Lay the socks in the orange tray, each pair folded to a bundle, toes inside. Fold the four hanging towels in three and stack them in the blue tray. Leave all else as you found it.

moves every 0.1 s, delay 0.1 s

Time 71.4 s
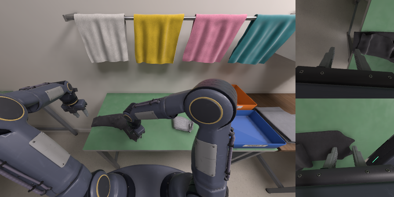C544 R488647324500600500568500426035e542539294 L399633349500600500599500515048e422540283 E500545

R497509502
R500509500
R501509499
R501506499e499503505
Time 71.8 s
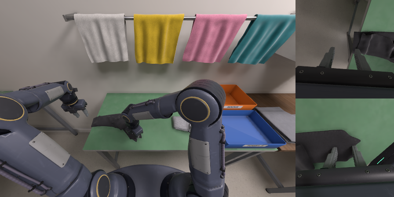C544 R486651325500600500568500426035e538541296 L399633349500600500599500515048e422540282 E500545

Re501502504
R501501499500501500500
R501501499500501500490
R501501499500500500490
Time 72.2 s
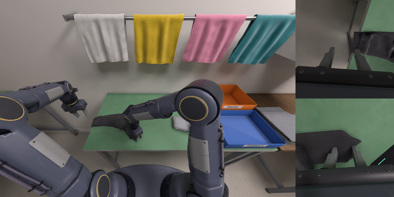C544 R486652325500600500567500426035e538541297 L399633349500600500599500515048e422540283 E500545

R501501499500500500490
hold
R502501498500500500494
hold
